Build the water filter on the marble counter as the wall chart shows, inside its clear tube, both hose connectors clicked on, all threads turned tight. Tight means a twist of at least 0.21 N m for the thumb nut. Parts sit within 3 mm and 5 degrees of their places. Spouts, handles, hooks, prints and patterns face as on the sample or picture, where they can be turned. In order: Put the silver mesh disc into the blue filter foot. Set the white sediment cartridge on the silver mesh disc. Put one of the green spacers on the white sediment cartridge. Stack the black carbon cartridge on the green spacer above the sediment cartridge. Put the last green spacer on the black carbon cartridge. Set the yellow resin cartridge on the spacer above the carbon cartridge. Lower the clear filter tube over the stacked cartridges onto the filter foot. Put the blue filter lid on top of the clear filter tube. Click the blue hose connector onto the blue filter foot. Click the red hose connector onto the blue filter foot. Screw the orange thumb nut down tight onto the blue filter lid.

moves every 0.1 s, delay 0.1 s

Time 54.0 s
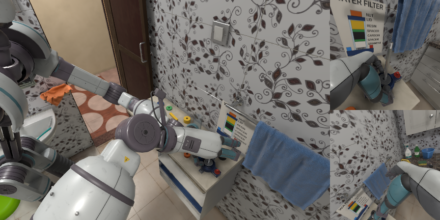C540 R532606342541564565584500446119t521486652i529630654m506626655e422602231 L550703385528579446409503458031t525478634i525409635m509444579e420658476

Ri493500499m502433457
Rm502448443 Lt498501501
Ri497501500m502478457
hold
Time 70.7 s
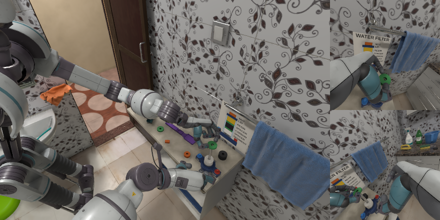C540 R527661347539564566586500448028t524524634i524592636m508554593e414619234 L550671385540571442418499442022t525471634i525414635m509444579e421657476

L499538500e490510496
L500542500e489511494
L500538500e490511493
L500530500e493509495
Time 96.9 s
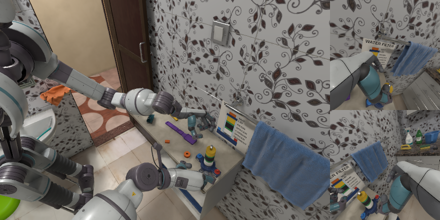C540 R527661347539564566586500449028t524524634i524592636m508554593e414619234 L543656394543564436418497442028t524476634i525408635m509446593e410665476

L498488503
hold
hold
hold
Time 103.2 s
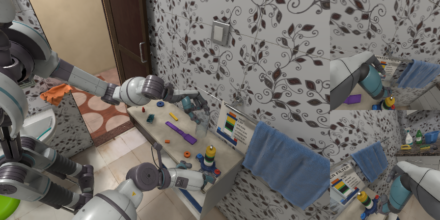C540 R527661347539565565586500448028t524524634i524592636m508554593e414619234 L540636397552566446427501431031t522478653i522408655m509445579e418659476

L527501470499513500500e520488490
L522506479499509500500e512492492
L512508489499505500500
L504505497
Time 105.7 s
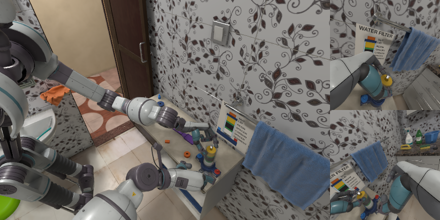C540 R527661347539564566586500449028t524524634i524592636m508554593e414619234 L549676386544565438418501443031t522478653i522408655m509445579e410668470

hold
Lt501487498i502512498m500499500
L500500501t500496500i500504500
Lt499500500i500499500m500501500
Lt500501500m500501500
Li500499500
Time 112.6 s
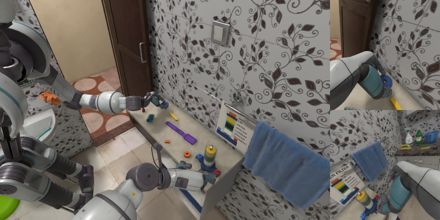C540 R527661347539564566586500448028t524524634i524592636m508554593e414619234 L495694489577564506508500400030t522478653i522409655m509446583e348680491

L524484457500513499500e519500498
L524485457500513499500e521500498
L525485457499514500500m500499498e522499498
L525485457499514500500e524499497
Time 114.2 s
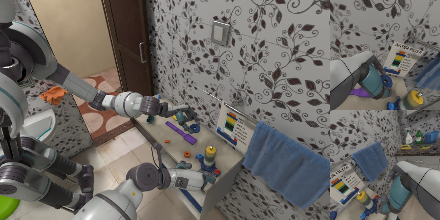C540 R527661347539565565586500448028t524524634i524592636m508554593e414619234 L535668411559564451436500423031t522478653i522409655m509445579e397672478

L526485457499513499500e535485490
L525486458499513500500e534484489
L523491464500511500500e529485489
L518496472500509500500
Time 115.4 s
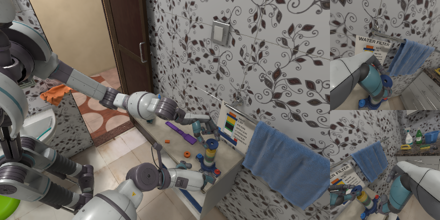C540 R527661347539564566586500449028t524524634i524592636m508554593e414619234 L548662386545563437418500442031t522478654i522409655m509445579e414665471

L501504501
L501508502
L501511501
L501512500
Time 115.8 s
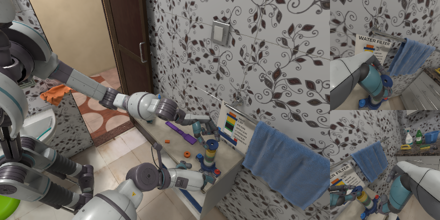C540 R527661347539564566586500449028t524524634i524592636m508554593e414619234 L549664386545563437418500442031t523478654i522409655m509445579e413665471

L500513500
L499513500t500493499i500507499
L500509500t500498500i500502500
L500504500t500501500i500499500
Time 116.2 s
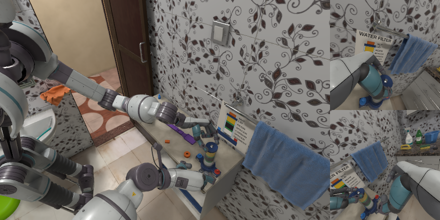C540 R527661347539564566586500449028t524524634i524592636m508554593e414619234 L549670386545563437418500442031t523479654i522409655m509445579e411667470

L500501500
L500501500t500501500i500499500
Lt500501500i500499500
Lt500503500i500497500
Lt500506500i500492500m500501504
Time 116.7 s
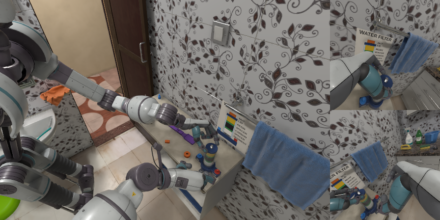C540 R527661347539564566586500449028t524524634i524592636m508554593e414619234 L549671386545563437418500442034t523480654i522407655m509445579e411667470

Lt500507500i500491500m500501508
Lt499504500i500494500m500501510
Lm500500508
L499498501m500500506
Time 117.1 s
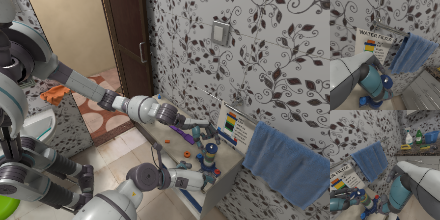C540 R527661347539564566586500449028t524524634i524592636m508554593e414619234 L549671386545563437418500442044t522487654i522398655m509446588e411667470

L497491504e501496508
L493483509t500497500i500501500m500500503
L488480518500498500500t500494500i500504500
L482484527500496501500t500491500i500508500
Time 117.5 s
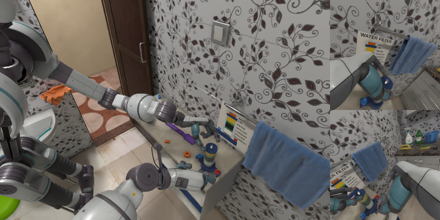C540 R527661347539564566586500449028t524524634i524592636m508554593e414619234 L547665389545563437419500442043t522486654i522399655m509446593e410666474

L477493535500493501500t500489500i500510500e479506520
L475503540501490500500t500489500i501511500e472509520
L474510542501489500500t500490500i501511500e467512517
L474510543500489501500t500490500i501507500e467511515
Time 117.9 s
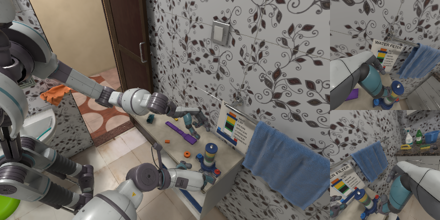C540 R527661347539564566586500449028t524524634i524592636m508554593e414619234 L538664405552564443426500432025t522473654i522410655m509446593e399670483

L474511543500489501500t500496500i501507500e467509515
L474510543500489501500t500496500e467508514
L473510543501488501500t500498499i500504499m500500499e467506513
L473511543501488501500t500493498i501507498m500500497e467505513
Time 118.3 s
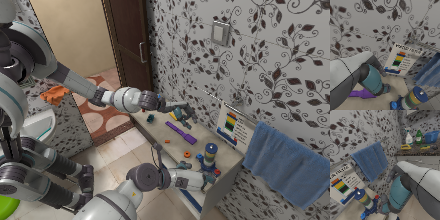C540 R527661347539564566586500449028t524524634i524592636m508554593e414619234 L527668425560564452438499421014t522467654i523418655m509446593e384673490

L474511543501489501500t500499500i500501500m499500500e468505512
L474511543500489501500t500497500i500503500m499500500e468504512
L474511542500488501500t500495499i500504499m500500497e469502511
L474510543501488501500t500501500i500498500m500500501e470501510
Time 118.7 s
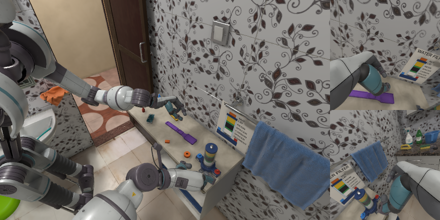C540 R527661347539564566586500449028t524524634i524592636m508554593e414619234 L516672444566565463453499412008t522463653i523422654m508446592e370675496

L475511543501489501500e470500510
L475511543501489501500e470499510
L474510543501488501500e471498509
L474511542500488501500e472498509
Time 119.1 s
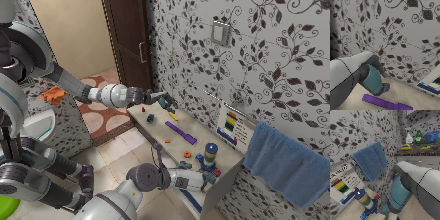C540 R527661347539564566586500449028t524524634i524592636m508554593e414619234 L504677466571566477470499405011t521464653i524420654m508446593e357674501

L474511542500488501500e473497508
L475511543501488501500e474497508
L475510543501489501500e475496507
L475511542501489501500e475495507
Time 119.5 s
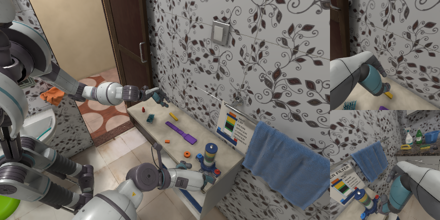C540 R527661347539564566586500449028t524524634i524592636m508554593e414619234 L494682486573567489487499401011t521464653i524420654m508446593e345672505

L475509542501488501500e477494506
L475510542500488501500e478495505
L475511543500488501500e479495505
L475511542501488501500e481495505
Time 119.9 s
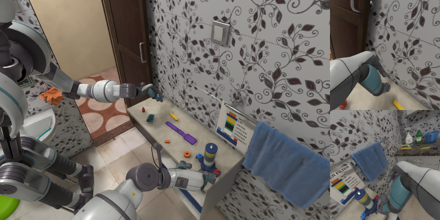C540 R527661347539564566586500449028t524524634i524592636m508554593e414619234 L485686503573568500502499400011t521464653i524420654m508446593e335670508

L475509542501489501500e482494505
L476510540501489501500e484495504
L480508534501490501500
L485506527500493501500
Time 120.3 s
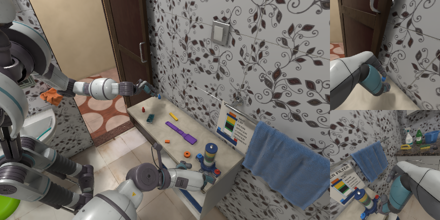C540 R527661347539564566586500449028t524524634i524592636m508554593e414619234 L474690522572568513518500402011t521464653i524420654m508446593e328667510

L491504517500495501500
L495502509
L498501503
hold
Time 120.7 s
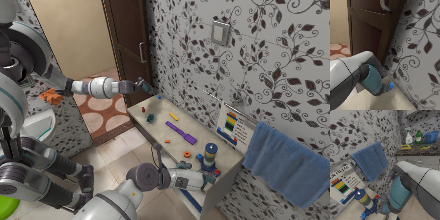C540 R527661347539564566586500449028t524524634i524592636m508554593e414619234 L471692529570569517524500403011t521464653i524420654m508446593e326667511

hold
L499500501500499500500
L498501502
L497501502
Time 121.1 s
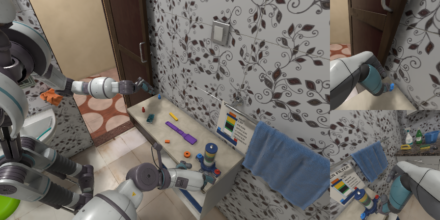C540 R527661347539564566586500449028t524524634i524592636m508554593e414619234 L470692529570569518524500403011t521464653i524420654m508446593e326667510

L497500502e498497503
Le499497503
hold
hold
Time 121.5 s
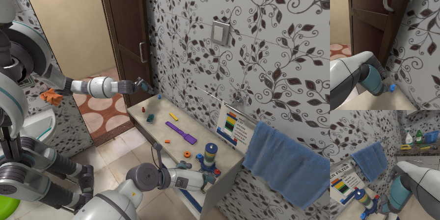C540 R527661347539564566586500449028t524524634i524592636m508554593e414619234 L469692530570569518524500403011t521464653i524420654m508446593e325666511

L508507501
L516514502
L519518503e518508494
L519518504t500499500e517506495
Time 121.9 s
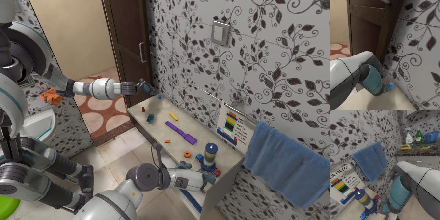C540 R527661347539565565586500448028t524524634i524592636m508554593e414619234 L475697531570569518525500403011t521464653i524420654m508446593e330669509

L517516504t500495500i500503500e515505495
L513512503e513504496
L506508501i500503500e507503498
Lt500496500i500504500e502501499
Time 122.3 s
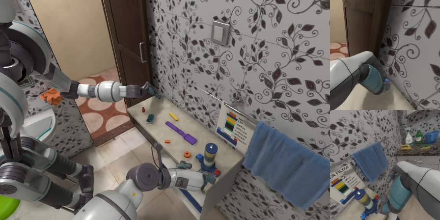C540 R527661347539565565586500448028t524524634i524592636m508554593e414619234 L481703532570569518525500403005t522460653i524422655m508446593e335670507

L500499500
Lt499496500i500504500
Lt500496500i501504500
Lt500496500
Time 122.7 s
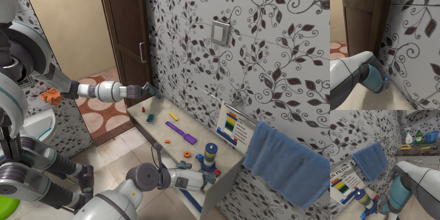C540 R527661347539564566586500449028t524524634i524592636m508554593e414619234 L481702532570569518524500403000t521456653i524426655m508446593e335670507

Lt500499500i500501500
Lt501493497i501508497m500500497
L500499500t501486495i502515495m500501496
L501493498t502483494i503517494
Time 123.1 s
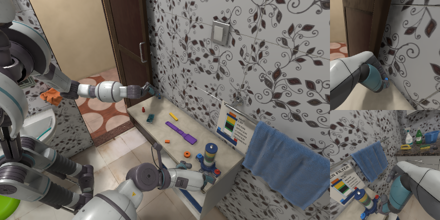C540 R527661347539564566586500449028t524524634i524592636m508554593e414619234 L481702532570569518524500403000t521455653i524428654m508446591e335670507

L503485495500501500500m500500496
L508483483500504500500t503482494i503516494m500500496e505499503
L515487468500508500500m500500496e509500501
L520492458500511500500t503483494m500500496e511503497
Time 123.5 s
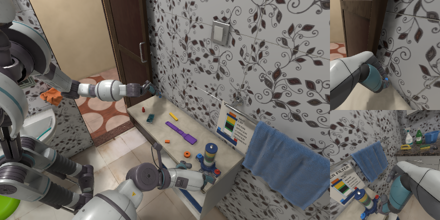C540 R527661347539564566586500448028t524524634i524592636m508554593e414619234 L485696521571569512516500401000t521454653i525429654m508446585e338670508

L522494455500512500500e513504495
L522496454500512500500m501500496e514505494
L522497454500512500500e515505494
L522497454500513500500m500499497e516505494
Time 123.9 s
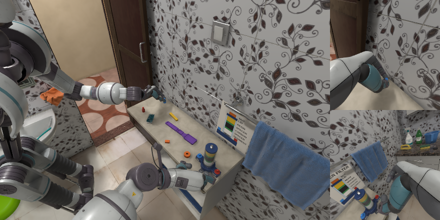C540 R527661347539565565586500448028t524524634i524592636m508554593e414619234 L493694503572569501501501400000t521454653i525429654m509446582e344673505

L522496454499513499500e516504494
L523496454499512499500e518503494
L522497454500512500500m500499498e519503493
L523497454500513500500e520504492
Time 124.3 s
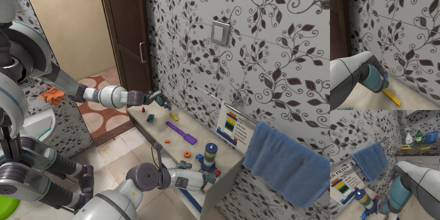C540 R527661347539564565586500448028t524524634i524592636m508554593e414619234 L503692482571569488483501401000t521454653i525429654m509445580e352674501

L522497455499513500500e521503492
L522496455499512500500e522503492
L523496455500512500500e523502492
L523497454500513500500e524501491
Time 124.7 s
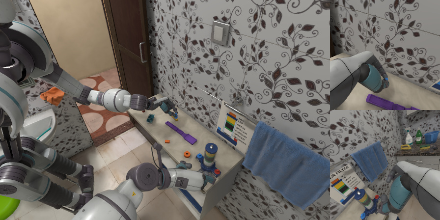C540 R527661347539565565586500448028t524524634i524592636m508554593e414619234 L513691458567570474463501407000t521454653i525429654m509444578e362676497

L523496454499513499500e525500491
L522497454499512500500t504483494e526500490
L522497455500512500500e527499489
L524495455500512500500e528498489
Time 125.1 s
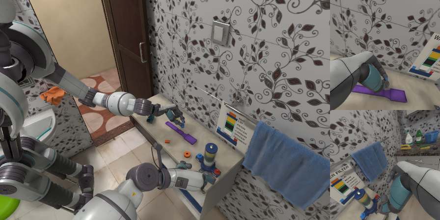C540 R527661347539565565586500448028t524524634i524592636m508554593e414619234 L521690439562569463448501414000t521454653i525429654m509444578e374676491

L523496455499512500500e529497489
L523497454499513500500e529496488
L523497454500513500500e530495488
L523496455500512500500e531494487
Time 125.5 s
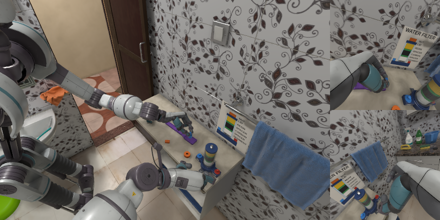C540 R527661347539565565586500448028t524524634i524592636m508554593e414619234 L531688416553570451432500427000t521454653i525429654m509444578e387674485

L523497454499512500500e531493486
L521499459499511499500e527492487
L517504467500509500500e521494488
L511507479500506500500e513497491
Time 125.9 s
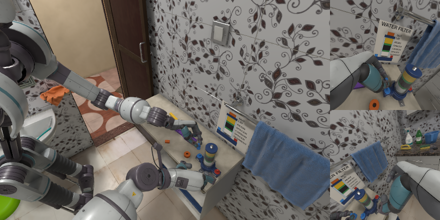C540 R527661347539565565586500448028t524524634i524592636m508554593e414619234 L538688400545570444422500437000t521454653i525429654m509444578e399672479

L505505493e504499497
L500503499
hold
hold
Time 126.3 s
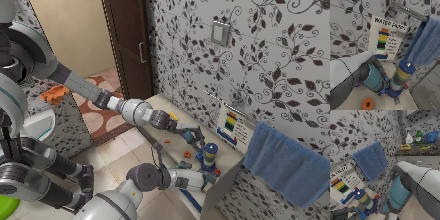C540 R527661347539564566586500449028t524524634i524592636m508554593e414619234 L539689398545569443421500439000t521454653i525429654m509444578e400671478

Lt505483494i502516494
hold
L500502501499500502500t506475490i504523490
L500505502498500505500t505473489i504525489
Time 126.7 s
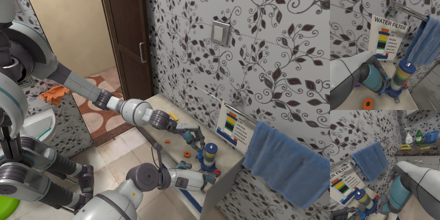C540 R527661347539564566586500449028t524524634i524592636m508554593e414619234 L539690398544569443421499439000t523454653i525429654m509444578e400671478

L500507502498500505500i504526489
L500507500i501526488
L500508500
L500510500
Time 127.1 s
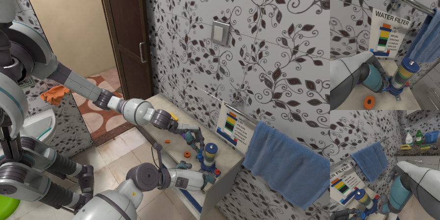C540 R527661347539564566586500449028t524524634i524592636m508554593e414619234 L539693398541570442421495439000t523453652i527429655m509444578e400671477

L500512500
L500514500
L500514501e499501500
L501514501
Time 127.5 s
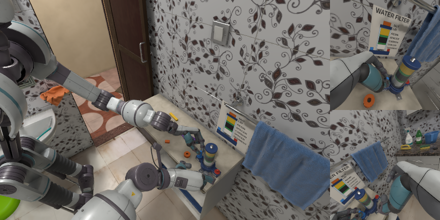C540 R527661347539564566586500448028t524524634i524592636m508554593e414619234 L539695398541570441421495439000t525453652i530429655m509444578e399672477

L501514501t500474489
hold
L501510500
L501504500
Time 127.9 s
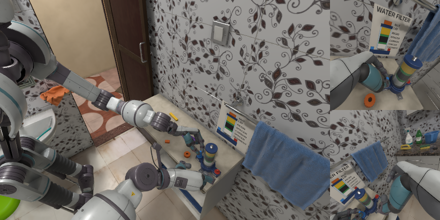C540 R527661347539564566586500449028t524524634i524592636m508554593e414619234 L539696398541569441421495439000t525453652i530429655m509444578e399672477

L501500500
L501497500
L501496500
hold
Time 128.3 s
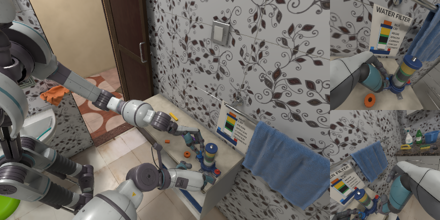C540 R527661347539564566586500448028t524524634i524592636m508554593e414619234 L539696398540570442421494439000t523453652i529429655m509444578e399672477

hold
hold
Lt503475490
L501499501t501488496i499512496
L501500501t501500500i500499500
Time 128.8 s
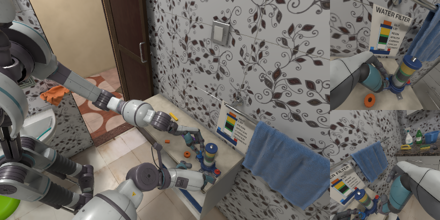C540 R527661347539564566586500449028t524524634i524592636m508554593e414619234 L539695398540571442421494439000t522453652i529429655m509444578e400672477

Lt500501500
L500501500
Lt500500499i500499500
L500501500t500500499
Lt500505500i500495500m500500502
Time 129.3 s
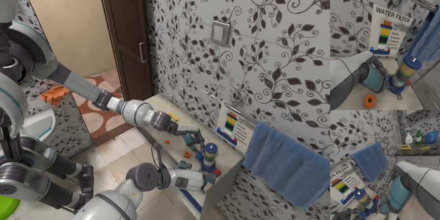C540 R527661347539564566586500449028t524524634i524592636m508554593e414619234 L539695398541570442421495439000t522456652i529427655m509444578e399672477

Lt500507500i497494500m500501507
Lt500507501
Lt500503500i497498500m500500507
Rt500498504i499504506 Lt500501501i497500500m500500507
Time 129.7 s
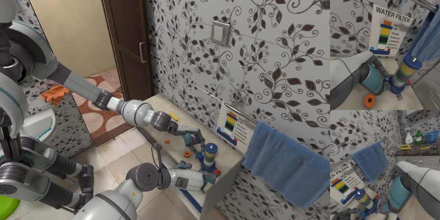C540 R527661347539564566586500449028t524524634i524592636m508554593e414619234 L539696398541570442421495439009t522463653i526421655m509446585e399672477

Rt500488514i497516515 Lm500500507
Rt500474519i497529517
Rt499467514i499528511
Rt498474505i500520502
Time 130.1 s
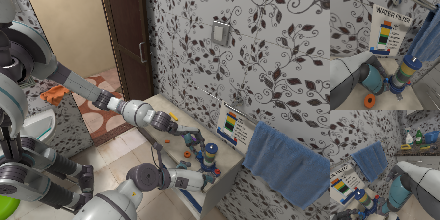C540 R527661347539564566586500449059t524506651i521616653m508554593e414619234 L539696398541570442421495439009t522463654i524421655m509446592e399672477

Rt498487499
Rt498495499
hold
R499501502500499500500t499505501i500498500 L500499500
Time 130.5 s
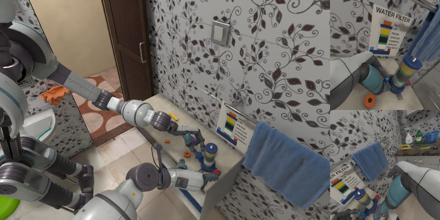C540 R527661347539564566586500449085t521486652i521629653m508554593e414619234 L539696398541570442421495439009t522463654i524421655m509445592e399672477

R494503510500497500500t500509501i500495501 L498491503
R489505521500496500500t500512501i500492501 L496480506e502495510
R484507532500494500500t500511500i500491501 L494471508e503493514
R480508539499492500500t500511500i500490501 L492465507500501500500e503492515
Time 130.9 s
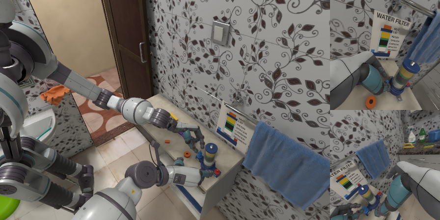C540 R522664358534565568589500455066t521500653i521619654m508554593e415624237 L537686401541570442421495439009t522463654i524421655m509445592e400670481

R477510543499491500500t500510500i500490500 L491458504500502500500e505490516
R477511544500491500500t500511500i500489500 L490452501500504499500e507488516
R476511545500491500500t500511500i500489500e507526521 L489451499499505499500e508487515
R476511546500491500500t500512500i500489500e508525522 L490450499499504499500e510486514
